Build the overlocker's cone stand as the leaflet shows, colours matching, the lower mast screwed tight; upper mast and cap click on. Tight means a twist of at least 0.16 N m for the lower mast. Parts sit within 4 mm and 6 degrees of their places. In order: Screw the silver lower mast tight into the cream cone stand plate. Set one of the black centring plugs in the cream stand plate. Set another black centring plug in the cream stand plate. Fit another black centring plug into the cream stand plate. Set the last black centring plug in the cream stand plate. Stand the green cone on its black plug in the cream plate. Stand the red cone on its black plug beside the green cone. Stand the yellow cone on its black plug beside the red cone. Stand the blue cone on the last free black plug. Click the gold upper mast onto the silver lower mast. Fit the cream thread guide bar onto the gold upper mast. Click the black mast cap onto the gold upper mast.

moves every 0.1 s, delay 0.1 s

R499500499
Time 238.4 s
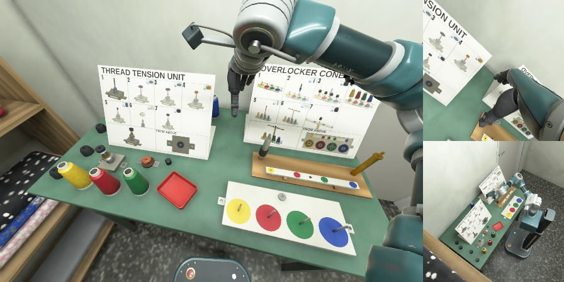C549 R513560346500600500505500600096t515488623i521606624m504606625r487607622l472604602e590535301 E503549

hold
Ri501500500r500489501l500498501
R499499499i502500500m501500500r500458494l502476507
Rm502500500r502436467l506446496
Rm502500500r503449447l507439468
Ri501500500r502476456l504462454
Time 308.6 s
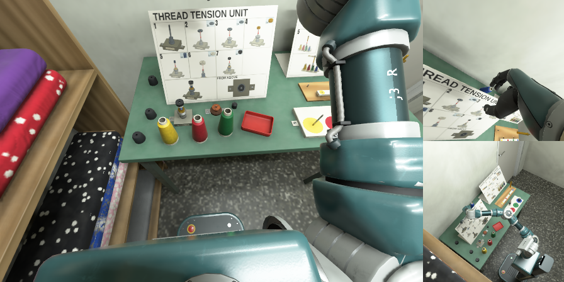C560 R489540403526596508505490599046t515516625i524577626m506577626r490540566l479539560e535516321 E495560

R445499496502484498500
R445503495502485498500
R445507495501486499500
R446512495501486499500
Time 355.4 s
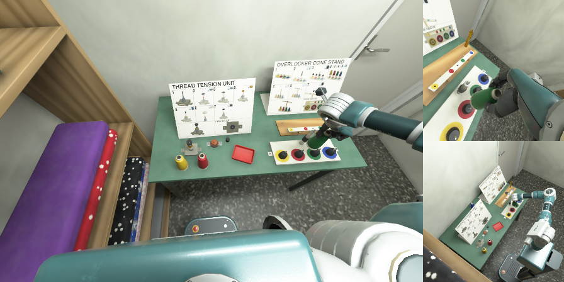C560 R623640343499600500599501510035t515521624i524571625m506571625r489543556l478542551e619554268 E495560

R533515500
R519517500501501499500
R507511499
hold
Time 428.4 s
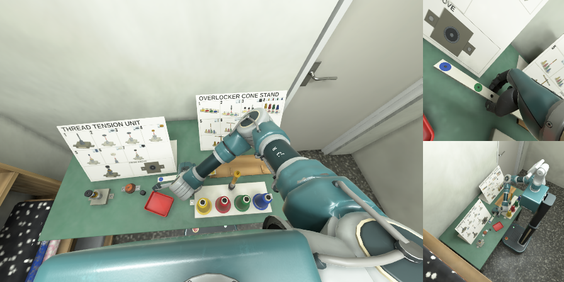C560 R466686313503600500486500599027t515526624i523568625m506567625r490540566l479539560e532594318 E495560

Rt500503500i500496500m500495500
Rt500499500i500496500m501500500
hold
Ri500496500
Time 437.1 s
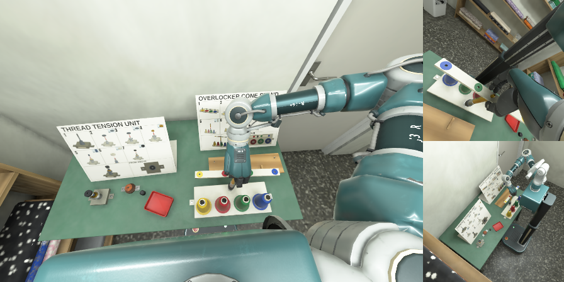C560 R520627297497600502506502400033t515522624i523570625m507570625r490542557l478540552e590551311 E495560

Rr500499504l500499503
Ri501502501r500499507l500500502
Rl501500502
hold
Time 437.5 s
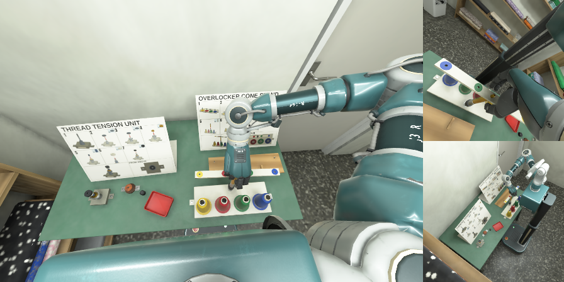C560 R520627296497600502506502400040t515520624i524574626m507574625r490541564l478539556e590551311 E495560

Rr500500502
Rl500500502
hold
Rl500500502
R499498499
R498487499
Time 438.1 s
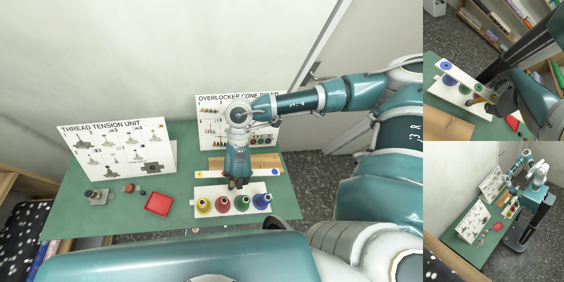C560 R520627297497600502506502400040t515519624i524574626m507574625r490541566l479539559e591551311 E495560

R496474499t500503500i500497500m500497500
R486467498500503500500t500504499i500496499m500498499r500500499
R473468498500506500500t500502500i500498500m500498500r500499500e485482509
R457480498500509500500t500501500m500499500
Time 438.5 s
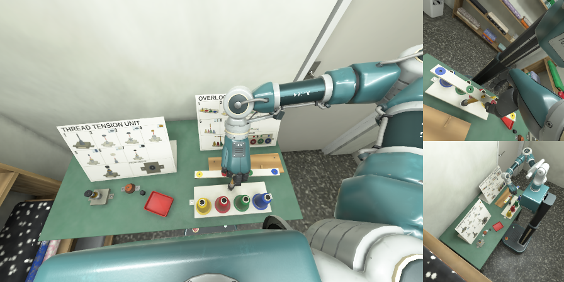C560 R514614296497600502502502400034t515522624i524571625m507572625r490540566l479539559e588544313 E495560

R446494497500510499500
R442503497499511499500
R443507497499512500500r500501500
R444510496500513501500
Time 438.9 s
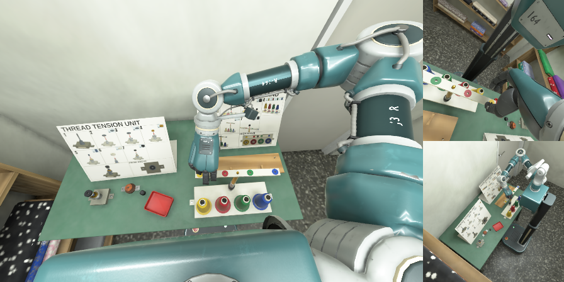C560 R491614295499600501486501401034t515522624i524572626m507572625r490540566l479539559e569544323 E495560

R444512496501514501500
R444513496500514501500
R444515497500514501500
R444517497500515500500e456507506
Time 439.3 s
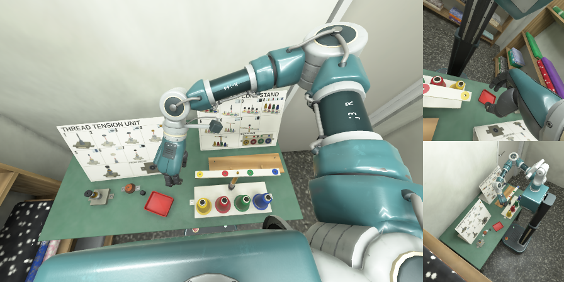C560 R467619294499600501466501406034t515522624i524572626m507571625r490540566l479539560e549548328 E495560

R445519497500515500500
R446522497500515501500
R448525497501514501500
R451529497501514501500
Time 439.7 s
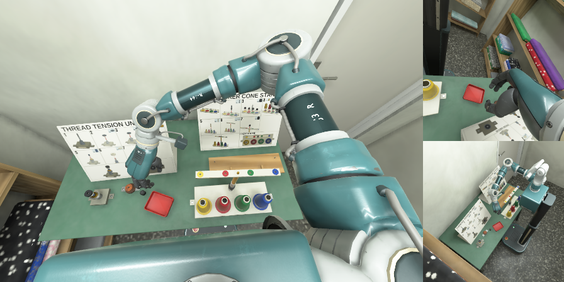C560 R445628293500600501446501416034t515522624i524572626m507571625r490541566l479539560e530552329 E495560

R453534497500514501500e468539493
R457539498500514501500e477555490
R462543498500513501500e480560485
R468547498501512501500e484560480
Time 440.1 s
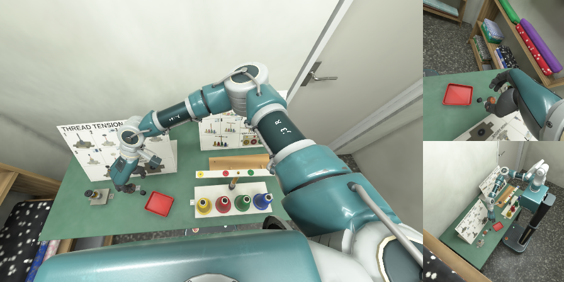C560 R426643292500600500431500428034t515522624i524572626m507571625r490541566l479539560e517571324 E495560

R474551497501512500500e488560475
R481554498501511500500e493559471
R488554498501509501500e497556469
R495546499501506501500e500548470
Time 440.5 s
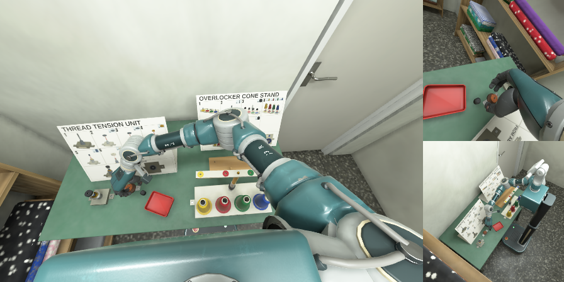C560 R417665291500600499420500440034t515522624i524572626m507571625r490541566l479539560e513596312 E495560

R499535499501504500500e501536474
R501520499e501520484
R501508499
hold
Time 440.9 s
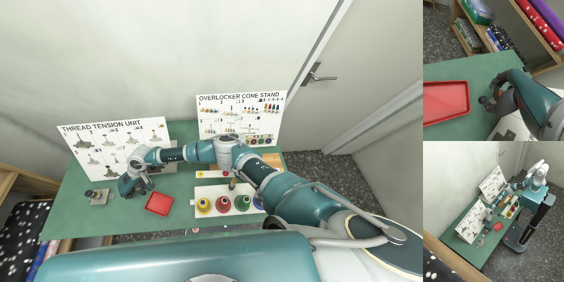C560 R416675292500600500418500443034t515522624i524572626m507571625r490541566l479539560e513606305 E495560

hold
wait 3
R501499499
hold
hold
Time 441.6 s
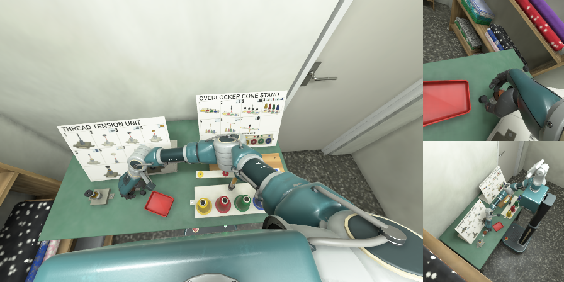C560 R416675292500600500418500443034t515522624i524572626m507571625r490541566l479539560e513606305 E495560

hold
Re499495504
Re496484511
Re493476515
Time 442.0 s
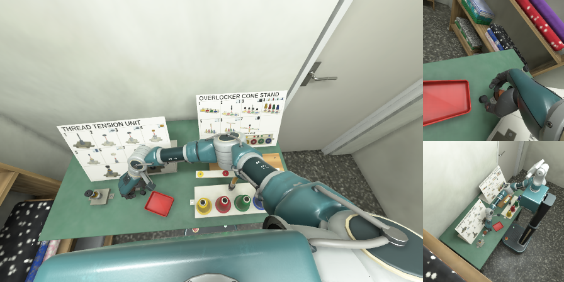C560 R416675292500600500418500443034t515522624i524572626m507571625r490541566l479539560e513603308 E495560

Re491474515
Re490474513
Re489475510
Re489477507
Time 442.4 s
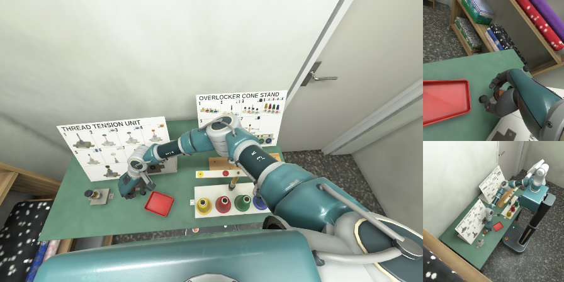C560 R416675291500600500418500443034t515522624i524572626m507571625r490541566l479539560e508591313 E495560

R501500500
Re498496501
hold
hold
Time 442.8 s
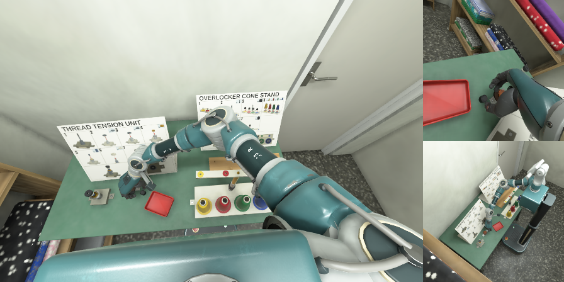C560 R416675292500600500418500443034t515522624i524572626m507571625r490541566l479539560e506588314 E495560

R501501499
R501509499500501501500
R501518500t500503500i500496499m500497500e504522490
R501521499500501500500m500499500e505528486
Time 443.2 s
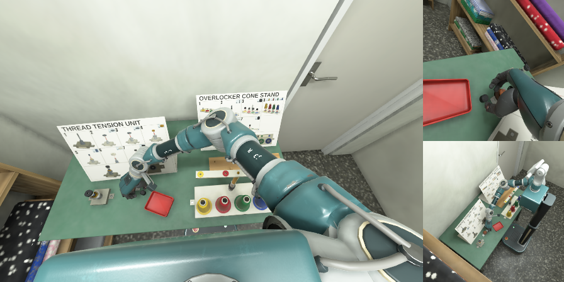C560 R417679292499600500418499443033t515523624i524571626m507571625r490541566l479539560e507592312 E495560

R500519499t500507499i499495499m500497499r500500498l500500498e503525486
R500512499t500503500i500496500m500496500r500499500l501500500e502517489
R500505499t500504500l500500501e502510493
R500502499i500497501m500496501r500500501l500500501e502507496
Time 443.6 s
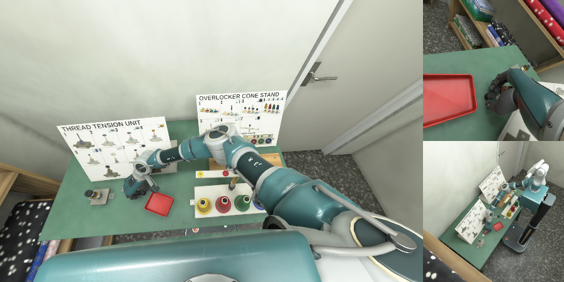C560 R417685292499600500417500444023t515528624i524565625m507567625r490540566l479539559e508600308 E495560

R500502499t500503500i500496500m500495500e502507496
Rt499504500i500495500m500495500
R500500499i500494500m500494500
Rt499500500i500499500m500499500
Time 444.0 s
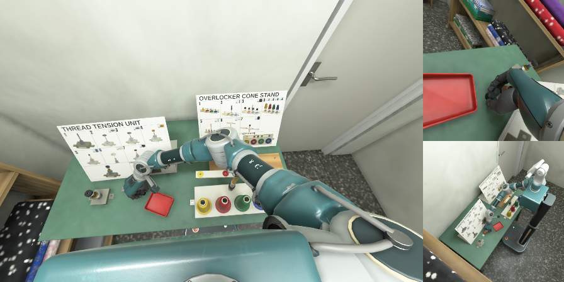C560 R416685292499600500417499444017t515530625i524561626m507562626r490540566l479539560e509602307 E495560

Rt501504499i499499499m500498499r500500499
R501498499t502510497i499497498m499497498r500500497l500500497
R501485499500499500500t502513496i499495498m499495497l501500497e507499504
R502470501500498500500t501511497r500500497e513498507
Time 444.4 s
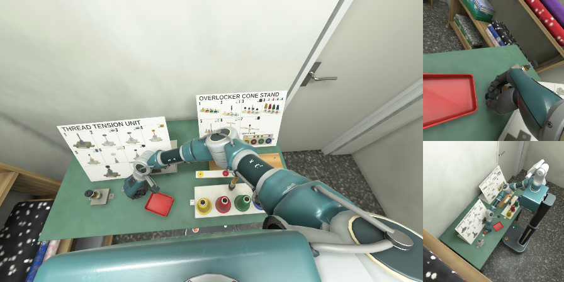C560 R417683292499600500418499443015t515531624i524561625m506561625r490540564l479539557e510601307 E495560

R507458506500497500500t501511497i499494498m500495498r500500497l501501498e519497510
R512451511500496500500l501500498e523498510
R518451518500496500500r500500497l500500498e525496511
R523456524500496500500r500500497l500500498e525488515
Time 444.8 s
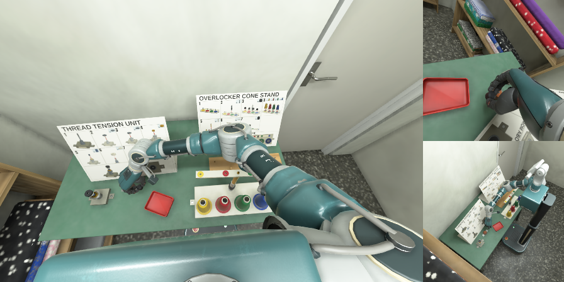C560 R421663297499600500421499439015t515531624i524561625m506561625r491540561l479540555e519600312 E495560

R528462529500495499500e525483517
R531467532500494499500r499501497l500501498e526482516
R534473534500494500500
R536477535500494500500
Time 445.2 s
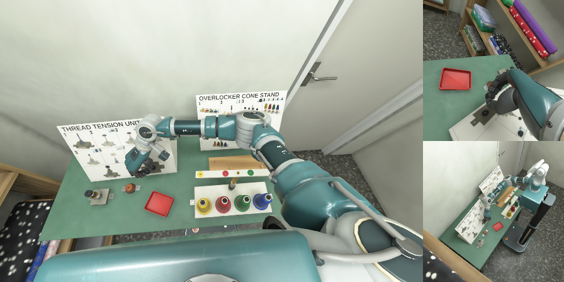C560 R434648311499600501426500433015t515531624i524561625m506561625r490541558l479541553e531593319 E495560

R537480535499493499500r500501499l500501499
R538481535499493499500
R541482531500494499500
R544480526500494499500t500511497r500501499l500501499
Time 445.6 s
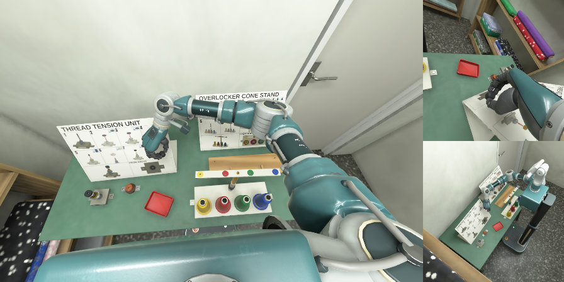C560 R451640326499600500433500426015t515531624i524561625m506561625r490541557l478542552e543587322 E495560

R547479517500493500500
R549478509500493500500
R550479499500493499500
R549479490500494499500
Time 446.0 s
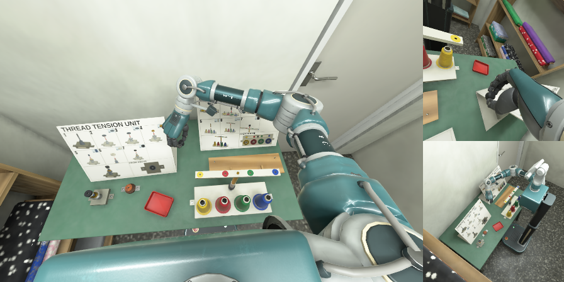C560 R473631330499600501441500420015t515531624i524561625m506561625r490542556l478542551e560581321 E495560

R547480480500494499500
R544480473500494499500
R541481468499494499500
R540483465499494499500
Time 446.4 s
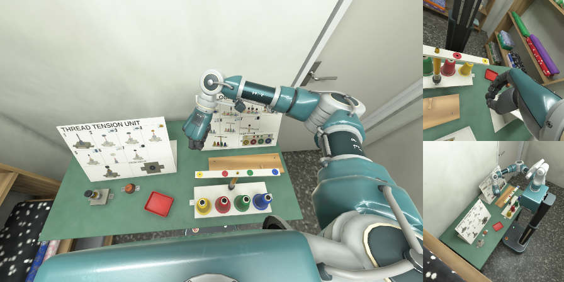C560 R492622321499600501448500415015t515531624i524561625m506561625r490542556l478542551e578577315 E495560

R540485463499494499500
R539486462499495499500
R539488462500496500500
R537491463500496500500
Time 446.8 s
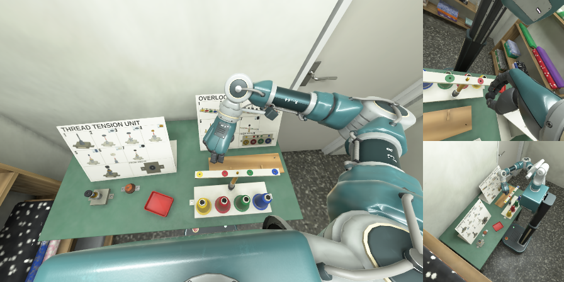C560 R510616305499600501455501411015t515531624i524561625m506561625r490542556l478542551e595572305 E495560

R530499470499497499500
R520506479
R509506489
hold
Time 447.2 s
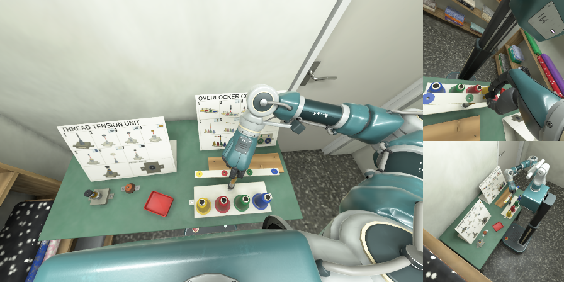C560 R520617297499600501457500410015t515531624i524561625m506561625r490542556l478542551e603571296 E495560

hold
hold
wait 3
R498500498
hold
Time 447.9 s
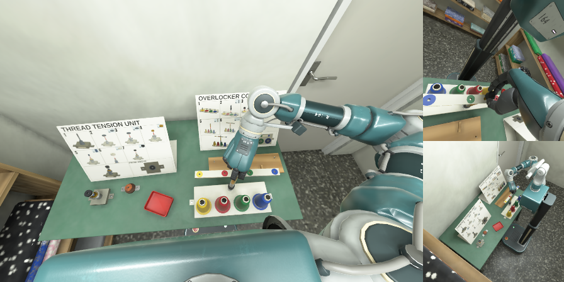C560 R520617297500600501457500410015t515531624i524561625m506561625r490542556l478542551e603571296 E495560

Rt502511497r500501500
hold
hold
R499503500
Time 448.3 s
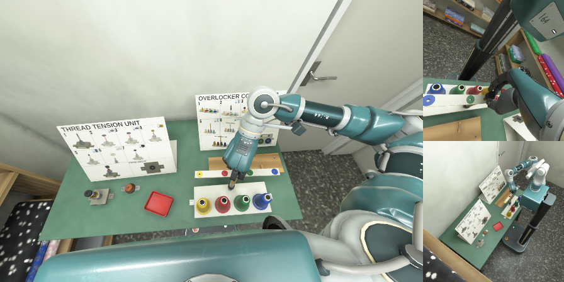C560 R520617296500600501457500410015t515531624i524561625m506561625r490543556l478542551e603571296 E495560

R498507501
R498509500
R499509499
R499508499
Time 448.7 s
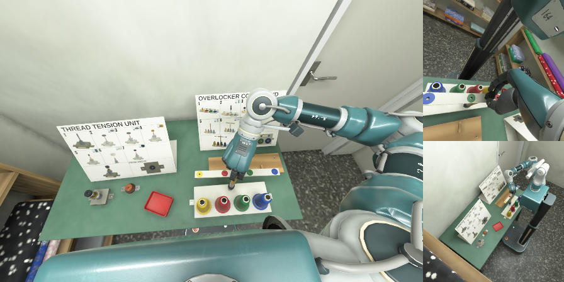C560 R520620297500600500457500410015t515531624i524561625m506561625r490543556l478542551e603572296 E495560

R499507499
R499505499
hold
hold
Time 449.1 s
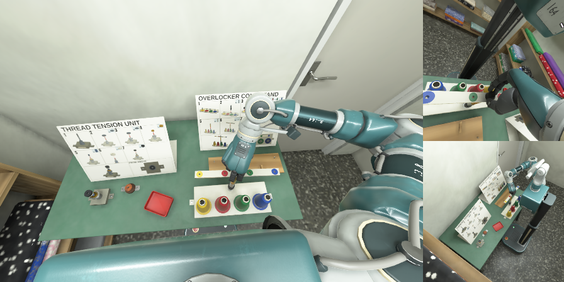C560 R520623297500600500457500410015t515531624i524561625m506561625r490543556l478542551e603573296 E495560

Rt502514496i499493498m500494498
Rt503523491i498488496m500489495r500500501l501499501
R499502499t504529488i497485495m499486494
R499504499r499500500
R499506499t503528488l500500499
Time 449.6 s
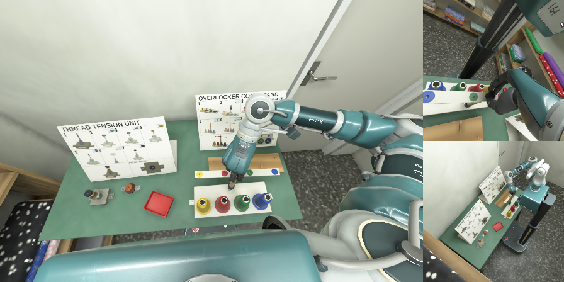C560 R520623297500600500457500410013t515533624i523561625m505560625r490543557l479541552e603573296 E495560

R499507499i498484494
R499506499
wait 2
R499501499
R499498498
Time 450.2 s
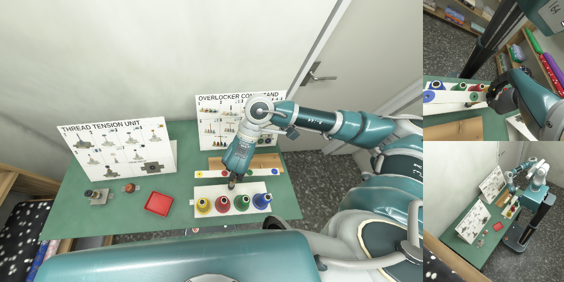C560 R520624297499600500457500410012t515533623i524560625m505560624r489543556l478542551e603574296 E495560

R499498498
hold
hold
R498500498t501514496i498492498m501493497
Rt500501500i500499500m500499500
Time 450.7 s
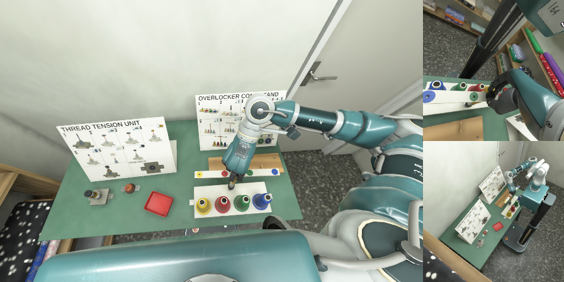C560 R519623297500600501457500410013t516532624i524561625m505560625r489543556l478542551e603573295 E495560

R499501499t500499500i500501500m500501500
R499501499t500499500i500502500m499502500
Rt500499499i500502499m500502499
Rt500498500i500503500m500503500
Rt500492500i500508500m500509500r500499502l500499503
